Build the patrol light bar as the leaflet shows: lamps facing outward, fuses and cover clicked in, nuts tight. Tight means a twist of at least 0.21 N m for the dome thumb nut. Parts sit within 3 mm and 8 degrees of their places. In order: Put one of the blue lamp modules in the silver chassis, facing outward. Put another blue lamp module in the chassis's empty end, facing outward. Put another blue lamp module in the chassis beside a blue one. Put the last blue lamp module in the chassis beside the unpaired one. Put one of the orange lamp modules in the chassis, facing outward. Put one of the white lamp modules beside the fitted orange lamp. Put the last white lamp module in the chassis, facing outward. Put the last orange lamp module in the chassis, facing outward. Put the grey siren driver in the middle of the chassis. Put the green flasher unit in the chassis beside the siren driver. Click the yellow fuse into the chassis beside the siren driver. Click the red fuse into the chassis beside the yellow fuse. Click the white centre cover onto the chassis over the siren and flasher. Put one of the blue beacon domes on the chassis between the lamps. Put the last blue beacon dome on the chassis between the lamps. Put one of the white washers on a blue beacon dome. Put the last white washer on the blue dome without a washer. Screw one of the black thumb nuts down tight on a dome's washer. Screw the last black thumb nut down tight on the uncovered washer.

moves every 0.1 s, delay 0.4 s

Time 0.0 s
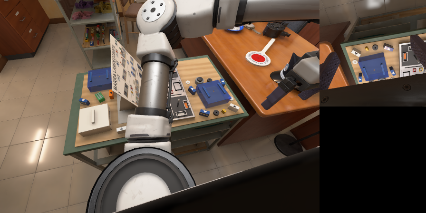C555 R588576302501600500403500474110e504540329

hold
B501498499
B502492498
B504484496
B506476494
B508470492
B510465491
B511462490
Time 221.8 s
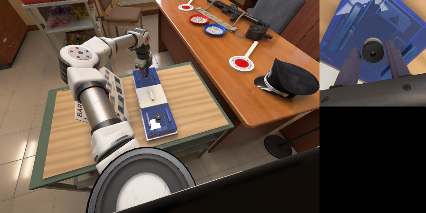C555 R483645402501600500525500597039e450562321

R500500500500479500500
hold
hold
hold
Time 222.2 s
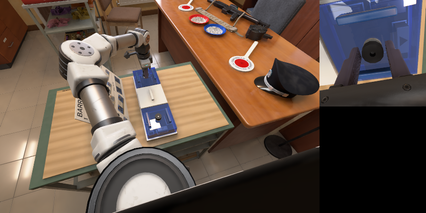C555 R482645403501600500457500590039e452559321

hold
R500500500500503500500
R500500500500516500500
R500500500500532500500
R500500500500546500500
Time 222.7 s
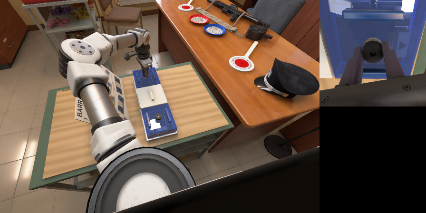C555 R483645402501600500451500587029e452559321

R500500500500553500500
R500500500500556500500
R500500500500557500500
R500500500500558500500
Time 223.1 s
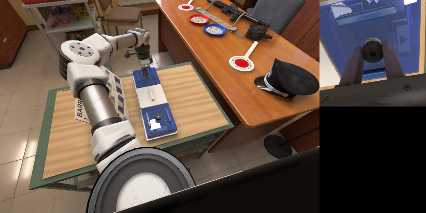C555 R483645402501600500480500598029e451560321

R500500500500558500500
R500500500500558500500
R500500500500558500500
R500500500500558500500
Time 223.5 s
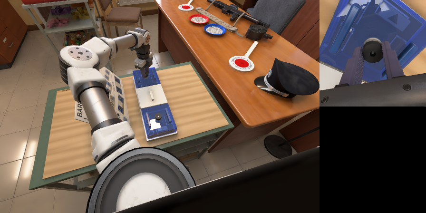C555 R483645403501600500565499576029e450564321

R500500499500558500500
R500500499500558500500
R500500499500557500500
R499500500500557500500
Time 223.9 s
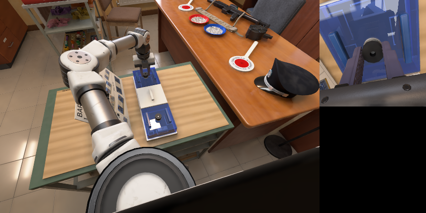C555 R483645403501600500600499503029e449566321

R499500500500558500500
R499500500500558500500
R499501500500558500500
R499501500500557500500
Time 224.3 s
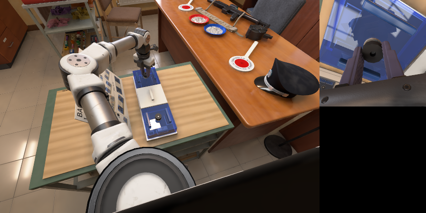C555 R483645403501600500570500429029e448569320

R499501500500557500500
R499501500500558500500
R499501500500558500500
R499501500500558500500
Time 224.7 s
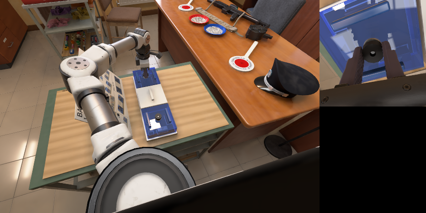C555 R483645403501600500495500400029e447571320

R499501501500558500500
R499501501500557500500
R499501501500556500500
R500501501500548500500
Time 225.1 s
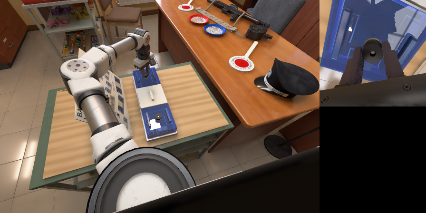C555 R483645402501600500430501429029e447572320

R500501501500537500500
R500500501500521500500
hold
hold
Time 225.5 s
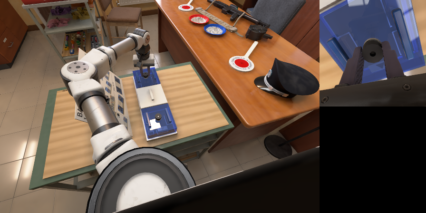C555 R482645402501600500400501509029e447574320

hold
R500500501500500500510
hold
hold
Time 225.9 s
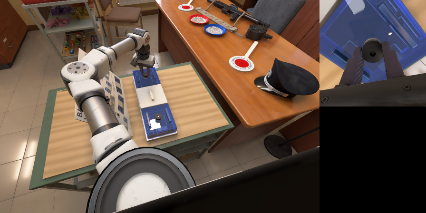C555 R482645402501600500404501527029e447574320

hold
hold
hold
R501500500500491500500
R500500500500476500500
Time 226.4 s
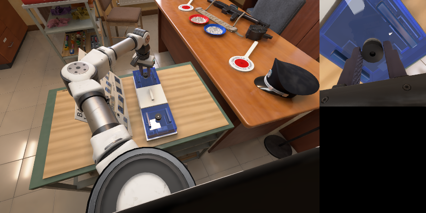C555 R482645402501600500404501527039e447574320

R500500500500461500500
R500500500500450500500
R500500500500444500500
R500500500500442500500
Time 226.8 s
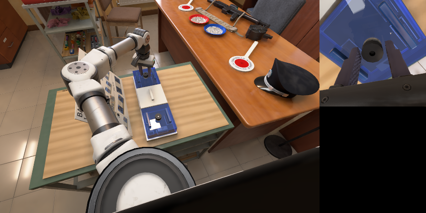C555 R482645403501600500401501513039e447574320

R500500500500442500500
R500501500500443500500
R500500500500443500500
R500500500500442500500
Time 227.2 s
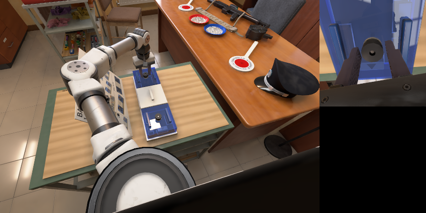C555 R482645403501600500420501440039e447573320

R500500500500442500500
R500500500500442500500
R500500500500442500500
R500500500500442500500
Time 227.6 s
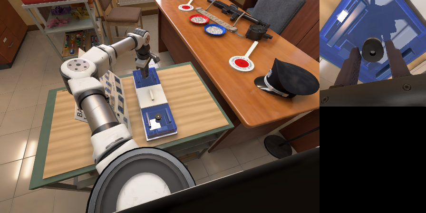C555 R482645403501600500489500401039e447571320

R500500500500443500500
R500500500500443500500
R500500500500442500500e502492500
R500500500500442500500
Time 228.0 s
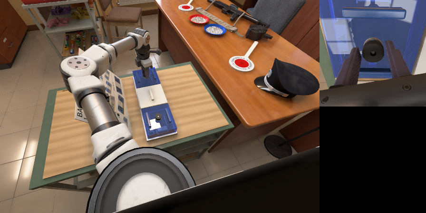C555 R483645403501600500566500425039e448570320

R499500500500442500500
R500499500500443500500
R500499500500443500500
R501500500500442500500
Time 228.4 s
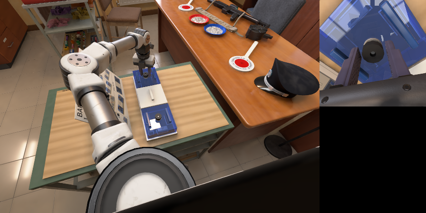C555 R482645403501600500600499498039e449567321

R500501500500442501500
R500500500500442501500
R500499500500443500500
R499500499500443500500
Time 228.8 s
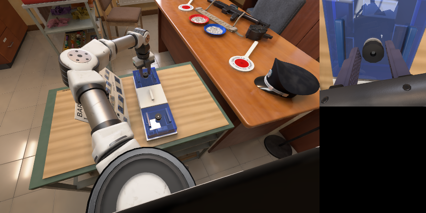C555 R482645403501600500569499572039e449564321

R500500500500447500500
R500500500500456500500
R500500500500471500461
R500500500500487500500
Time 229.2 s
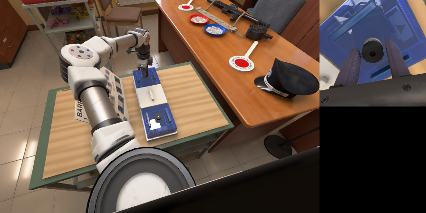C555 R482645403501600500494500600039e451561321

hold
hold
hold
hold
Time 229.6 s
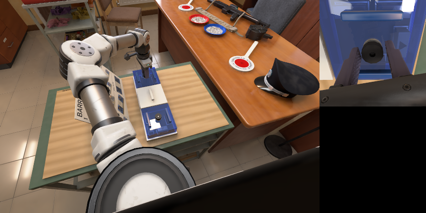C555 R482645402501600500451500587036e452560321

R500500500500509500500
R500500500500524500500
R500500500500539500500
R500500500500550500500
R500500500500556500500
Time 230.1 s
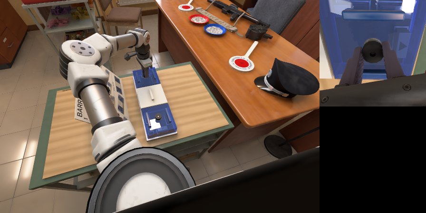C555 R483645402501600500452501588029e452560321

R500500500500558500500
R500500500500558500500
R500500500500557500500
R500500500500557500500
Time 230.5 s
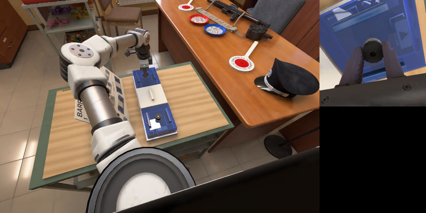C555 R483645402501600500509500600029e450562321

R500500500500558500500
R500500500500558500500
R500500499500558500500
R500500499500558500500
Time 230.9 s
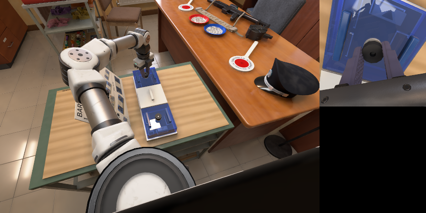C555 R482645403500600500579500561029e449565321

R500500499500558500500
R499500499499557500500
R499500500499557500500
R499500500500558500500
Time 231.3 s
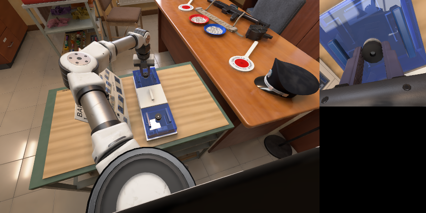C555 R483645403501600501598500482029e448568320

R499500500500558500500
R499500500500558500500
R499500500500558500500
R499500500500557501500
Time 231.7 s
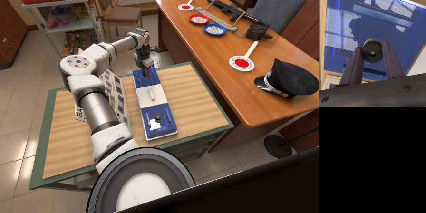C555 R483645403501600501554500416029e447570320

R499500500500557501500
R499500500500558501500
R499500501500558501500
R499500501500558500500
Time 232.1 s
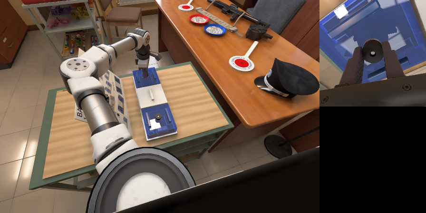C555 R483645402501600500484501401029e447571320

R499500501500558500500
R499500501500552500500
R500500501500543500500
R500500501500529500500
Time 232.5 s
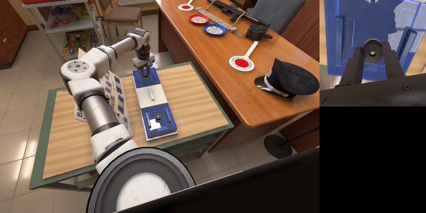C555 R483645402501600500417501445029e447573320

R500500501500514500500
hold
hold
R500500501500500500510
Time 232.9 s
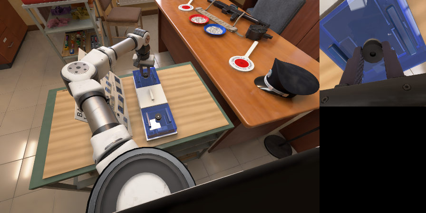C555 R482645402501600500402501521029e447574320

hold
hold
hold
R501500500500497500500
R501500500500483500500
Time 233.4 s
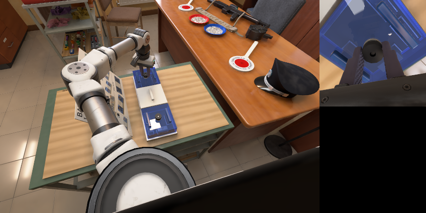C555 R482645402501600500404501528029e447574320

R500500500500467500500
R500500500500454500500
R500500500500446500500
R500500500500443500500
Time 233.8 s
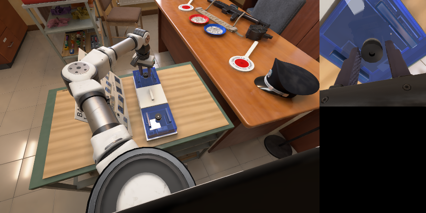C555 R482645402501600500403501524039e447574320

R500500500500442500500
R500500500500442500500
R500500500500442500500
R501500500500442500500
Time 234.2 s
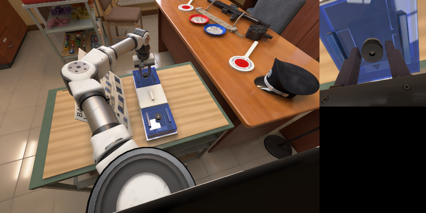C555 R482645403501600500409501458039e447573320

R501500500500441500500
R500500500500441500500
R499500500500442500500
R499500500500442500500
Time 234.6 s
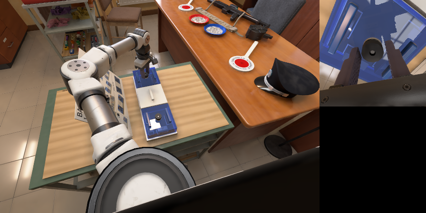C555 R482645403501600500470500405039e447572320

R500500500500442500500
R500500500500442500500
R500500500500442500500e502491500
R500500500500442500500
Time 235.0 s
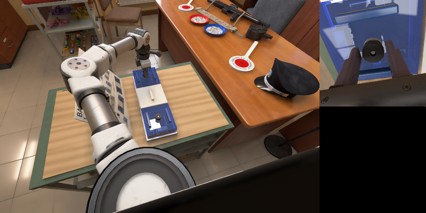C555 R482645403501600500551500414039e448570320

R500499500500442500500
R500500500500441500500
R500500500500441500500
R500500499500442500500
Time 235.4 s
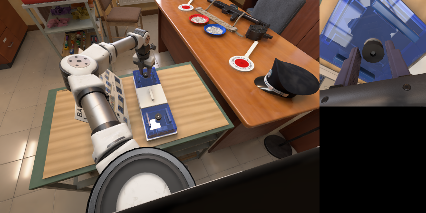C555 R482645403501600500598499480039e449567321

R500500500500444500500
R500500500500452500500
R500500500500463500461
R500500500500479500500
